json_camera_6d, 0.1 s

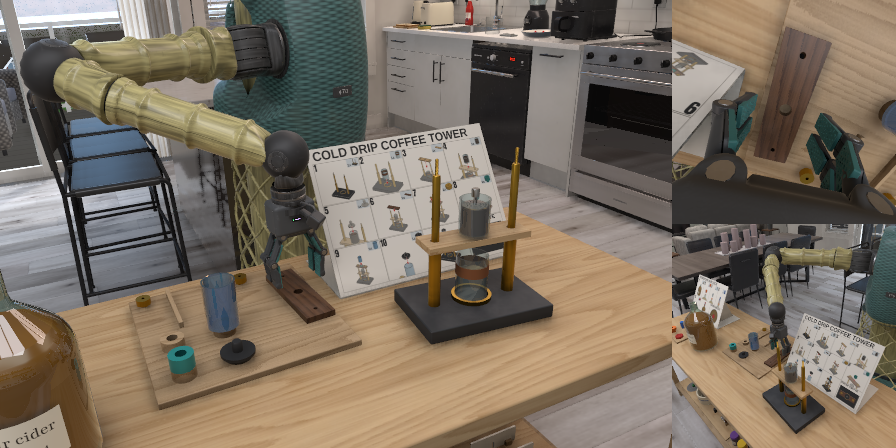R -78 91 1105, 6 92 38, -88 23 -42, 76. Camera 571, -5 -92 -38
{"arm": {"position": [-0.078, 0.091, 1.105], "rotation": [0.472, 0.316, -0.823, -0.880, 0.227, -0.417], "gripper": 0.076}}

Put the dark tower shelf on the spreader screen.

{"arm": {"position": [-0.075, 0.113, 1.115], "rotation": [0.472, 0.310, -0.825, -0.880, 0.220, -0.420], "gripper": 0.076}}
